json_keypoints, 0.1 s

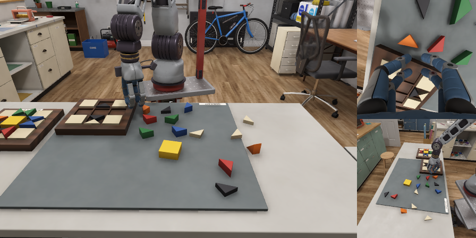R 630 -200 72, 1 -1 -100, 98 20 0, 19, tips 18 -17 146, 18 18 147, -18 18 146, -18 -18 147. Camera 1404 -242 443, -83 22 -50, 26 97 0
{"arm": {"points": [629.7, -198.6, 192.3, 611.1, -203.5, 72.2, 649.5, -195.7, 72.4], "thumb": [18.4, -17.5, 146.3], "index": [18.4, 17.7, 146.8], "middle": [-18.4, 17.6, 146.2], "ring": [-18.4, -17.9, 146.8]}}

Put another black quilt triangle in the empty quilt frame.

{"arm": {"points": [624.8, -141.1, 191.3, 607.2, -148.8, 71.2, 643.3, -133.2, 71.4], "thumb": [18.4, -17.6, 146.3], "index": [18.4, 17.8, 146.8], "middle": [-18.4, 17.0, 146.1], "ring": [-18.4, -17.8, 146.8]}}
